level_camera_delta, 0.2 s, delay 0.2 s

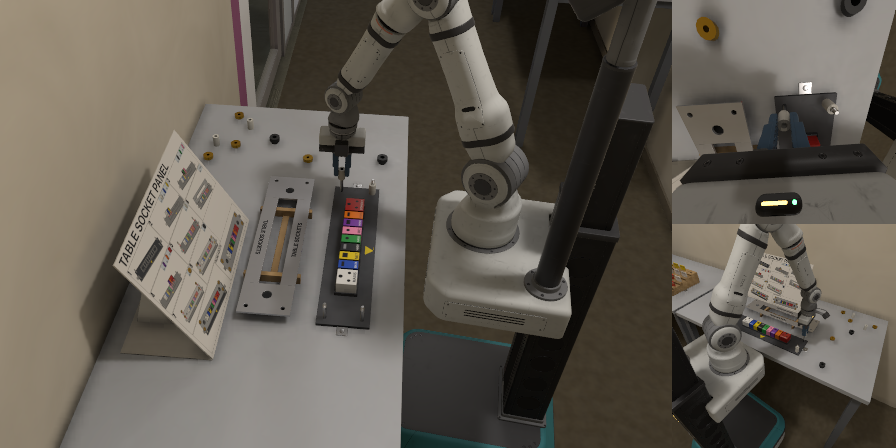R 31 1070 1354, 0 100 0, 100 0 -7, 16. Base. Camera 1145, 1 68 73, 100 -1 0

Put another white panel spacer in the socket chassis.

R501509500500500500484 B500500500
